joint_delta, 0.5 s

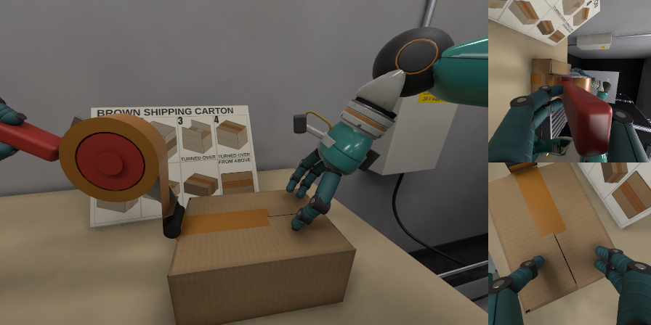R joints 60 51 -49 103 -102 71 -111, 485 -93 124, 16 43 -89, 97 -22 6, 76, tips 0 -48 145, 12 46 146, -12 46 147. L joints 57 103 -72 111 3 42 -111, 418 275 260, 35 -86 -36, 6 -36 93, 17, tips 0 17 145, 12 -16 147, -12 -17 146. Torso joints 484. Base. Head 0 20. Camera 201 0 301, 94 0 -34, 0 -100 0

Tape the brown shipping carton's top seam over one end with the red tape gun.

R493500491510477493506507t500494501i500500500m500501500 L325321460229736813215485t500474487i500519492m500518493 T499
